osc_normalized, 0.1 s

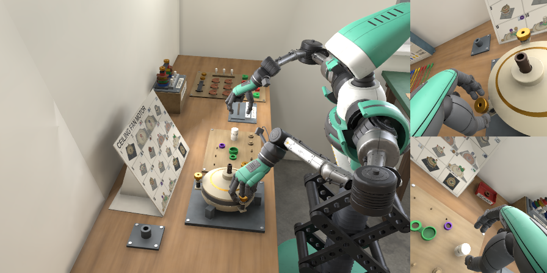R 442 -208 151, 0 1 -100, 100 1 0, 51, tips 15 14 124, 23 80 125, 6 80 125, -10 40 66, -22 39 60. L 412 273 104, 0 -1 -100, -87 -49 0, 34, tips 15 -22 124, 23 -71 126, 6 -72 125, -10 -40 66, -22 -39 60. Base. Camera 455 1283 926, 7 -85 -52, -99 -10 3

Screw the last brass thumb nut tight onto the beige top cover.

[0.000, 0.000, 0.000, 0.000, 0.000, 0.000, -0.07, 0.000, 0.000, 0.000, 0.000, 0.000, 0.000, 0.000, 0.000, 0.000, 0.000, 0.000, 0.000, 0.000, 0.000, 0.000, 0.002, 0.001, -0.001, -0.002, -0.003, 0.336, 0.29, 0.000, 0.000, 0.000, 0.000, 0.000, 0.000, 0.000, 0.000, 0.000, 0.000, 0.000, 0.000, 0.000, 0.000, 0.000, 0.000, 0.000, 0.000]
